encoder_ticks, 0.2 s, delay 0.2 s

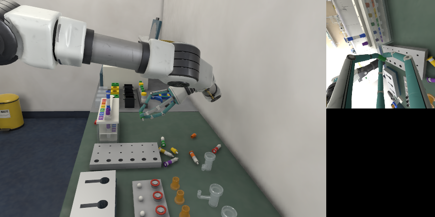R joints 12 83 -40 54 -35 103 -89, 339 -530 156, -3 85 -53, -70 -40 -59, 14, tips 0 -12 198, 12 7 199, -13 7 199. Torso joints 401. Base. Camera -460 -444 541, 89 -19 -40, -18 -98 8
2189,2997,1592,2662,1650,3219,1040,14,0,-12,198,12,7,199,-13,7,199,401,0,0,2048

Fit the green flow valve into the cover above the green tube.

2382,2767,1644,2516,1592,3340,770,0,0,-2,195,-7,-2,191,6,0,192,401,0,0,2048
